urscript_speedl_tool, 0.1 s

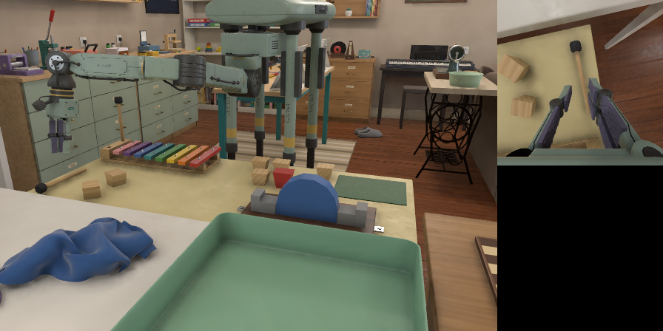R -560 361 1169, -10 98 -15, -86 -1 51, 29. Base. Camera 471, 0 34 94, 100 0 0

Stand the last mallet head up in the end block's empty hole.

speedl(in_tool([0.047, 0.005, 0.016, 0.02, -0.47, -0.50]), a=5)
rq_move(194)
set_base([0.000, 0.000, 0.00])
